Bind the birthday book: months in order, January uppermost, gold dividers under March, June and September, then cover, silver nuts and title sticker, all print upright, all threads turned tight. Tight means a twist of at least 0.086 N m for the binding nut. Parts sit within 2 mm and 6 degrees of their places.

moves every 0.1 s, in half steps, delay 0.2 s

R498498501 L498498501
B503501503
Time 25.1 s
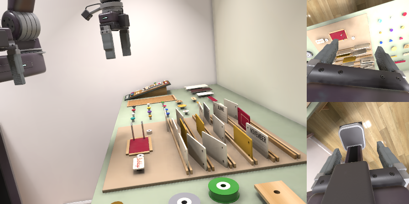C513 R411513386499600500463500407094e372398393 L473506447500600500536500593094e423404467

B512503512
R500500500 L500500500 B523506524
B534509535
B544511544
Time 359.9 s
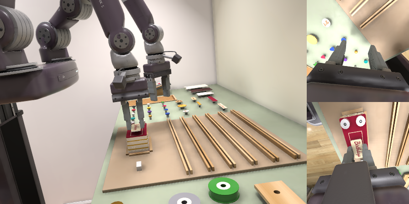C513 R482554408500600499600500507025e455432407 L502549469500600500428500431057e466433479

hold
R500504500500502500500
R500508500500504500500
R499510498
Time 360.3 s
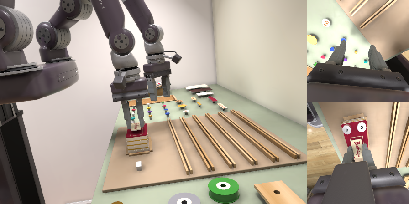C513 R482554410500600500600500507025e455432408 L502549469500600500428500431057e466433479

R499512498
R497508500
R498504501
hold
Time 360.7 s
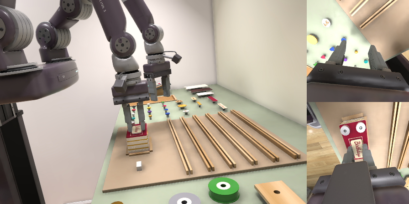C513 R482557409500600500600500505025e457434407 L502549469500600500428500431057e466433479

R498502501500500500510
R498502501502500499506
R498500501
hold
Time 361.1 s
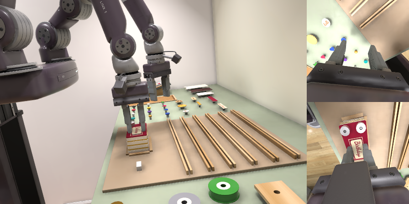C513 R482557409500600500600500505035e457434408 L502549469500600500428500431057e466433479

hold
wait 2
R498494501
R498488501
R498488501
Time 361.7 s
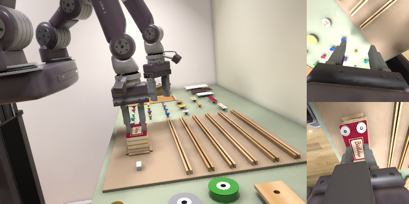C513 R482557409500600500600500505031e457434407 L502549469500600500428500431057e466433479

R498492501
hold
hold
R498498501500500500469
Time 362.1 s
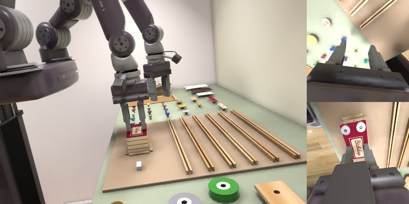C513 R482555409501600500600499505031e456433407 L502549469500600500428500431057e466433479

hold
hold
hold
hold
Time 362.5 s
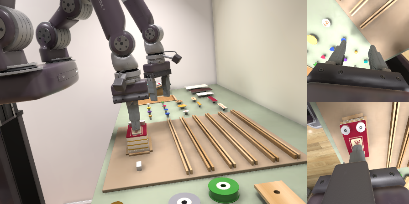C513 R482555409500600500600500505000e456433407 L502549469500600500428500431057e466433479

R497500500
R497502500
R498506501
R498510501
hold
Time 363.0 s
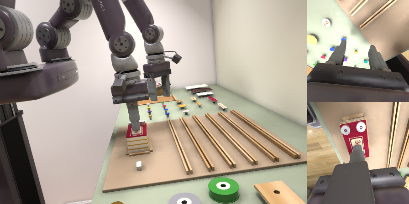C513 R482556409500600500600500505000e456433407 L502549469500600500428500431057e466433479

R498504501
hold
R498498501
R497480500
R497458500
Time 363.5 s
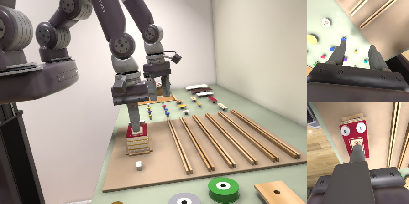C513 R482556409500600500600500505000e457434407 L502549469500600500428500431057e466433479

R496436501
R497424502500500500540
R498434501498500501540
R498452501498500501540
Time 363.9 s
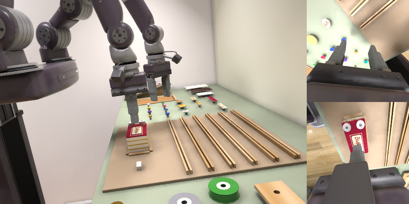C513 R482548409501600500600499505000e451427407 L502549469499600500428500431057e466433479

R500474500501500502511
R498490501
R498496501
hold
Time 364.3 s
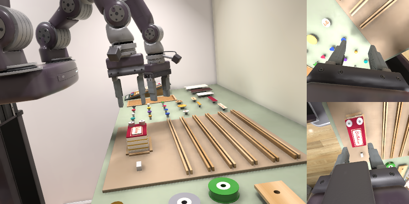C513 R482537409500600501600500505050e445420407 L502549469500600500428500431057e466433479

hold
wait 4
R496500501
hold
R498498501
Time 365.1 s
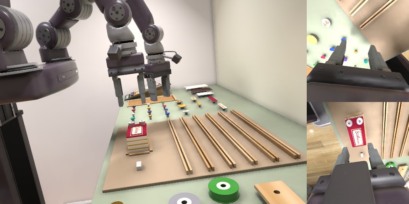C513 R482537409500600501600500505050e445420407 L502549469500600500428500431057e466433479

hold
hold
hold
hold
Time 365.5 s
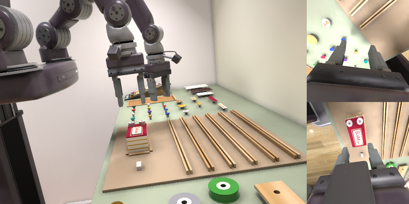C513 R482537409500600501600500505050e445420407 L502549469500600500428500431057e466433479

hold
hold
hold
hold
